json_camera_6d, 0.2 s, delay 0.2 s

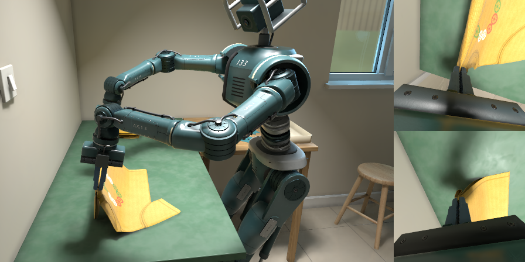R -355 24 1299, -21 93 29, 96 14 23, 4. L -278 153 929, -22 93 29, 96 15 25, 3. Base. Camera 616, 3 -94 -33
{"right": {"position": [-0.355, 0.024, 1.299], "rotation": [-0.176, -0.332, 0.927, 0.961, 0.145, 0.234], "gripper": 0.004}, "left": {"position": [-0.278, 0.153, 0.929], "rotation": [-0.192, -0.338, 0.922, 0.955, 0.151, 0.254], "gripper": 0.003}, "base": [0.000, 0.000, 0.000]}

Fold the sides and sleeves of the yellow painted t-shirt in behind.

{"right": {"position": [-0.356, 0.010, 1.296], "rotation": [-0.176, -0.329, 0.928, 0.956, 0.167, 0.241], "gripper": 0.001}, "left": {"position": [-0.279, 0.140, 0.926], "rotation": [-0.191, -0.332, 0.924, 0.950, 0.173, 0.258], "gripper": 0.002}, "base": [0.000, 0.000, 0.000]}
